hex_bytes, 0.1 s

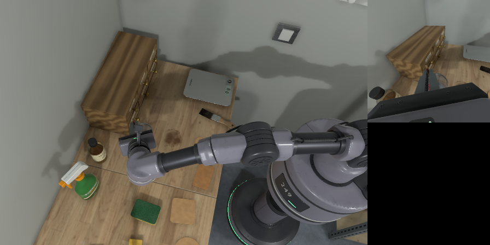R -119 900 489, -19 55 81, 96 -9 28, 6. Camera 1069, 5 87 49, 100 -6 0

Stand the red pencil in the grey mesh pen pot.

7C280382C800800800FF1
